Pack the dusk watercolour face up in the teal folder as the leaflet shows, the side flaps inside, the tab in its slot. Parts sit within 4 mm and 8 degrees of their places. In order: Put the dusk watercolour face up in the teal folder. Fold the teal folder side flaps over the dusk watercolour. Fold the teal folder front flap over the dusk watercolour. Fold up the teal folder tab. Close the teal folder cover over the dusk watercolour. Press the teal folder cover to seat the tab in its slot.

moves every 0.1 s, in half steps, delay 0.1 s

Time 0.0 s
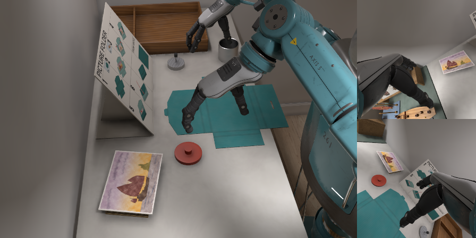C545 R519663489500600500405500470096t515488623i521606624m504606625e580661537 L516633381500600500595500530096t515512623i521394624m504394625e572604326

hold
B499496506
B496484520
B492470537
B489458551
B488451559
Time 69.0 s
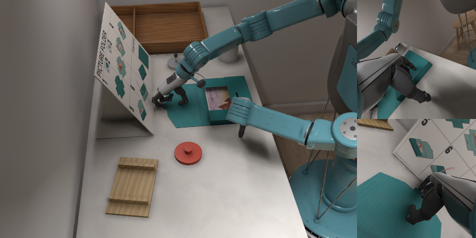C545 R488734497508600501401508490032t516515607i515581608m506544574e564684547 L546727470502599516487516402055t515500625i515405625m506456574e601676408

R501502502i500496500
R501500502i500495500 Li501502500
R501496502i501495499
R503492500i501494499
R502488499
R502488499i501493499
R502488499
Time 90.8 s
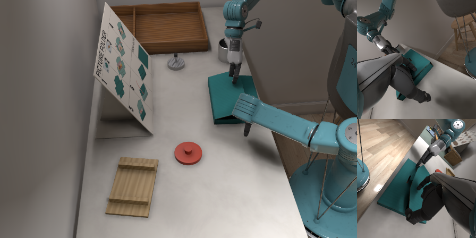C545 R544718522501600508488508401042t515508618i516587619m506543574e585663600 L550724469502599514487514402052t515500625i515410626m506456574e603675403

R503508500 L504492499i501499501
Ri500499500 L503496500
R502502499 Li500498500
Li500498499
Ri500499500
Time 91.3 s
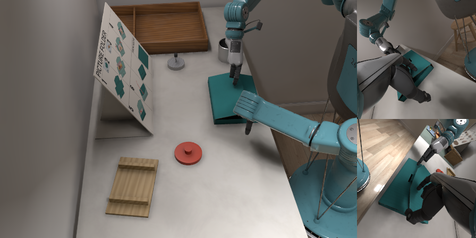C545 R545719522501600508488508401042t515508618i515587619m506543574e586663600 L551723469502599514487514402053t515500625i516409627m506456574e603674401

Li499498499
Li499498499
Ri500499500 Li499498499
R500502500 L497504500i499498499
R500504497 L494504500
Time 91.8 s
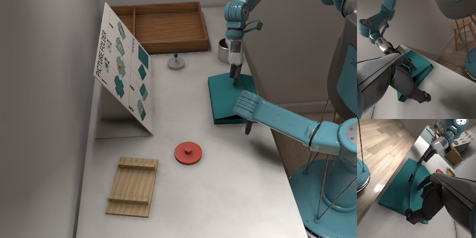C545 R545719522501600508488508401042t515508618i515587619m506543574e586663600 L551723469502599514486514402054t515500625i515406625m506456574e603674401

L496504501i499499500
hold
Ri499500500
Li500501501
hold
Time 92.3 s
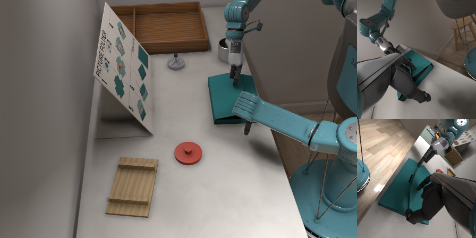C545 R545719522501600508488508401042t515508618i515585619m506543574e586663600 L551723470502599514486514402055t515500625i515405625m506456574e602674402

L497504500
R502502499i500501501 L497506500
R503504500 L497506500i500501500
R503506500i501501501 L496506498
R501508502i501501500
